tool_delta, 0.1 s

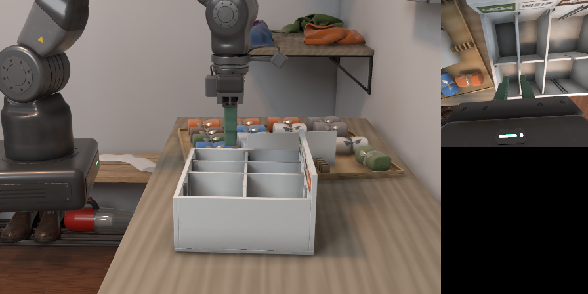R 19 288 1058, 0 100 0, -5 0 -100, 24. Base. Camera 419, 0 28 96, 100 0 0

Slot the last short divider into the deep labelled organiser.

R521458497500500496506 B500500500
